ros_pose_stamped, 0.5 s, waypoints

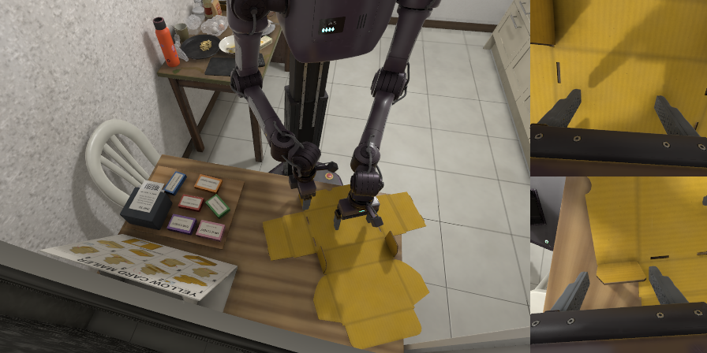R 349 -135 57, 3 0 -100, 100 2 3, 80. L 470 6 36, 10 1 -99, 2 -100 -1, 100. Base. Camera 804 -309 906, -55 6 -83, 18 98 -5
right_pose: {position: {x: 0.3488, y: -0.1352, z: 0.0571}, orientation: {x: 0.699, y: 0.715, z: 0.011, w: 0.013}}
right_gripper: {position: 0.0804}
left_pose: {position: {x: 0.4695, y: 0.0055, z: 0.0356}, orientation: {x: -0.999, y: -0.011, z: -0.053, w: 0.004}}
left_gripper: {position: 0.0999}
base: {forward: 0.0000, left: 0.0000, turn_left: 0.000}

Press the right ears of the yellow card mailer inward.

right_pose: {position: {x: 0.3541, y: -0.1345, z: 0.0482}, orientation: {x: 0.699, y: 0.715, z: 0.011, w: 0.012}}
left_pose: {position: {x: 0.4692, y: 0.0052, z: 0.0048}, orientation: {x: -0.999, y: -0.011, z: -0.053, w: 0.004}}
base: {forward: 0.0002, left: -0.0001, turn_left: 0.000}
